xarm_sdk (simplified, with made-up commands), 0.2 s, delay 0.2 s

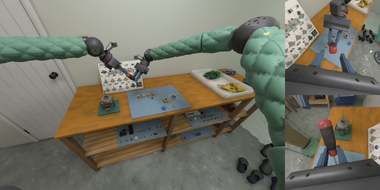R 782 116 1098, -47 52 -72, 74 67 0, 26. L 729 180 1191, 42 -50 -76, -77 -64 0, 50. Camera 150 10 1460, 78 6 -63, 7 -100 0
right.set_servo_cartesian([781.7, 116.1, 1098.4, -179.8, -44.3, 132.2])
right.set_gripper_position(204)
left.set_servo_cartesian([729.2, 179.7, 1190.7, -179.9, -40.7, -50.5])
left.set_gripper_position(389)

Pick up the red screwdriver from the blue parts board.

right.set_servo_cartesian([781.3, 121.5, 1100.9, -179.9, -45.5, 129.6])
right.set_gripper_position(118)
left.set_servo_cartesian([730.8, 179.6, 1189.7, -180.0, -40.8, -50.4])
